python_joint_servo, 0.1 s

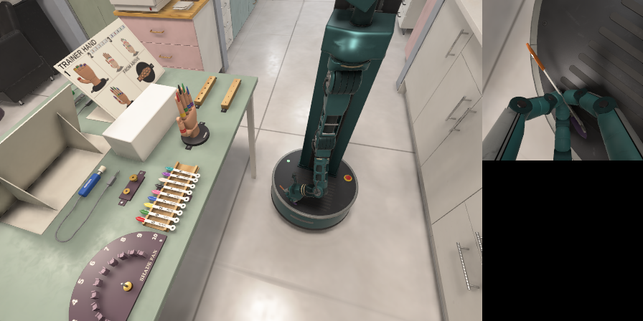R joints -19 -8 50 -57 -82 -51, 189 -107 276, -14 -38 -91, -13 92 -36, 0, tips 0 -7 152, 9 5 153, -6 3 152. Torso joints 387. Base. Camera 922 9 1556, -54 -30 -79, -41 91 -7
arm.servo_j([-0.337, -0.136, 0.877, -0.989, -1.437, -0.896])
arm.gripper.move(0.000)
arm.move_thumb(0.000, -0.007, 0.152)
arm.move_index(0.009, 0.005, 0.153)
arm.move_middle(-0.006, 0.003, 0.152)
torso.move(0.387)
base.move(0.000, 0.000, 0.000)

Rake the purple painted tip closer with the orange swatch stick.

arm.servo_j([-0.293, -0.110, 0.849, -1.023, -1.412, -0.908])
arm.move_thumb(0.000, 0.005, 0.145)
arm.move_index(-0.009, -0.005, 0.142)
arm.move_middle(0.008, -0.005, 0.142)
